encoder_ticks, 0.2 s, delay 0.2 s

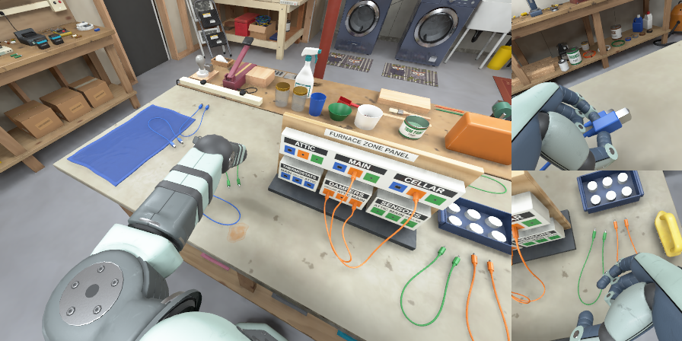R joints 154 54 33 85 71 -51 -6, 464 -334 347, -20 79 -58, 58 -38 -72, 20, tips 13 17 91, 14 62 92, 5 37 62, -8 34 55. L joints 89 16 -5 50 67 -56 126, 401 533 45, -5 58 -82, 100 7 -1, 3, tips 14 -27 90, 16 -48 92, 5 -37 53, -8 -36 48. Torso joints 829. Base. Head 32 49. Camera 122 41 680, 56 35 -75, 53 -85 0
3804,2665,2421,3010,2852,1471,1976,20,13,17,91,14,62,92,5,37,62,-8,34,55,3064,2236,1992,2611,2810,1415,3476,3,14,-27,90,16,-48,92,5,-37,53,-8,-36,48,829,0,0,2048,2413,2602

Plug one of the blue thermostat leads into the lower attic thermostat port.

3806,2666,2421,3012,2853,1472,1976,20,13,17,91,13,62,92,6,37,62,-8,34,56,3369,2366,2106,2960,2844,1694,3524,1,15,-35,87,17,-40,87,5,-37,52,-8,-36,47,829,0,0,2048,2411,2602
